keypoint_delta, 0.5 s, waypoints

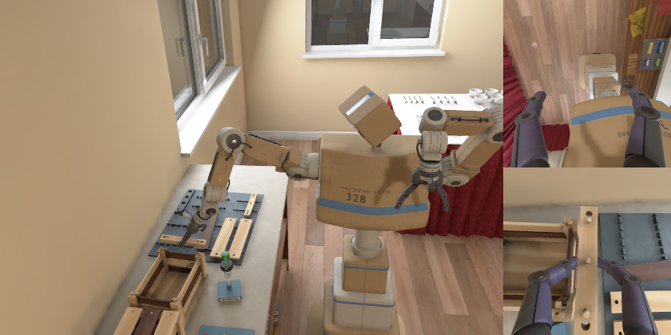R -344 1104 1336, -56 81 15, 25 0 97, 23, tips 0 -20 145, 0 20 146. L 504 832 1117, 0 100 0, -99 0 17, 126, tips 0 75 146, 0 -74 147. Base. Camera 1271, -3 50 86, 100 6 0

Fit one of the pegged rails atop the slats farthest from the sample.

R490509463505499517497498488t500529485i500461478 L500500499500500501500500501 B500500500
